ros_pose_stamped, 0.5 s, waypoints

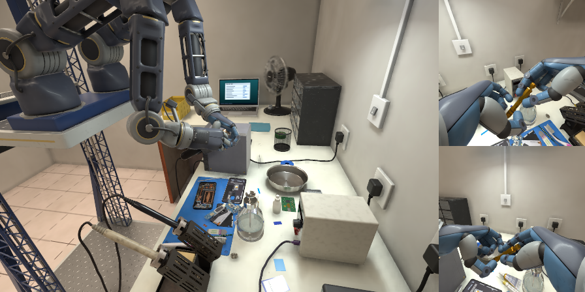R 692 -108 255, 16 74 -65, 99 -12 11, 2, tips 12 31 105, 20 47 105, 4 44 102, -9 32 49. L 695 -88 232, 0 -71 -71, -100 0 0, 13, tips 15 -21 90, 14 -58 91, 5 -37 62, -9 -34 55. Camera 813 -630 516, -21 87 -45, 98 20 -6
right_pose: {position: {x: 0.6922, y: -0.1078, z: 0.2553}, orientation: {x: -0.664, y: -0.619, z: -0.346, w: 0.238}}
right_gripper: {position: 0.0023}
right_thumb: {thumb_x: 0.0117, thumb_y: 0.0307, thumb_z: 0.1048}
right_index: {index_x: 0.0202, index_y: 0.0474, index_z: 0.1046}
right_middle: {middle_x: 0.0037, middle_y: 0.0438, middle_z: 0.1018}
right_ring: {ring_x: -0.0085, ring_y: 0.0317, ring_z: 0.0491}
left_pose: {position: {x: 0.6950, y: -0.0883, z: 0.2316}, orientation: {x: 0.653, y: -0.654, z: 0.271, w: 0.269}}
left_gripper: {position: 0.0134}
left_thumb: {thumb_x: 0.0145, thumb_y: -0.0211, thumb_z: 0.0902}
left_index: {index_x: 0.0142, index_y: -0.0577, index_z: 0.0914}
left_middle: {middle_x: 0.0054, middle_y: -0.0367, middle_z: 0.0622}
left_ring: {ring_x: -0.0086, ring_y: -0.0338, ring_z: 0.0550}

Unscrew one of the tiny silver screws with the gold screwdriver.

right_pose: {position: {x: 0.6922, y: -0.1076, z: 0.2553}, orientation: {x: -0.664, y: -0.619, z: -0.346, w: 0.239}}
right_gripper: {position: 0.0000}
right_thumb: {thumb_x: 0.0119, thumb_y: 0.0320, thumb_z: 0.1047}
right_index: {index_x: 0.0184, index_y: 0.0419, index_z: 0.1025}
right_middle: {middle_x: 0.0040, middle_y: 0.0447, middle_z: 0.1029}
right_ring: {ring_x: -0.0086, ring_y: 0.0317, ring_z: 0.0497}
left_pose: {position: {x: 0.6948, y: -0.0898, z: 0.2297}, orientation: {x: 0.653, y: -0.654, z: 0.271, w: 0.269}}
left_gripper: {position: 0.0068}
left_thumb: {thumb_x: 0.0145, thumb_y: -0.0261, thumb_z: 0.0902}
left_index: {index_x: 0.0152, index_y: -0.0527, index_z: 0.0914}
left_middle: {middle_x: 0.0054, middle_y: -0.0362, middle_z: 0.0625}
left_ring: {ring_x: -0.0086, ring_y: -0.0338, ring_z: 0.0551}
